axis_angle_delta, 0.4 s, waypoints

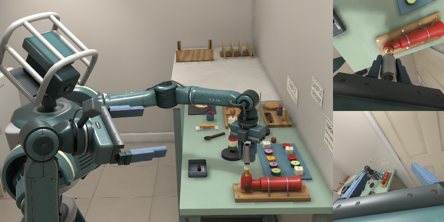R 361 -385 1406, 85 49 -17, 42 -84 -34, 110. L 628 174 1036, 0 0 -100, 82 -57 0, 33. Base. Camera 455 -1131 1754, -7 92 -38, 100 5 -6

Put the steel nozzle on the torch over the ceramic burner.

right position: 0.0 0.0 0.0
left position: 0.1 0.1 -0.8; rotation: -0.08 -0.15 -0.99 0.1; gripper: 0.0
base: 0.0 0.0 0.0
